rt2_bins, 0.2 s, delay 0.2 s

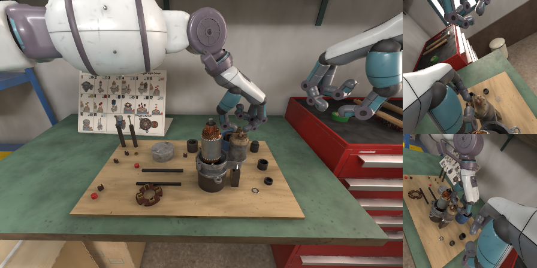R 570 -239 296, 0 0 -100, 84 54 0, 7, tips 24 39 134, 26 78 136, 9 54 93. L 677 -90 194, 0 8 -100, -16 98 8, 4, tips 25 -41 133, 27 -76 136, 9 -54 82. Base. Camera 257 2 437, 86 2 -52, 2 -100 0

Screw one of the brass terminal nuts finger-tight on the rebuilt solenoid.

0 128 128 128 128 128 128 241 128 128 128 128 128 128 128 128 128 129 129 128 128 125 155 246 128 128 128 128 129 128 128 128 131 128 128 128
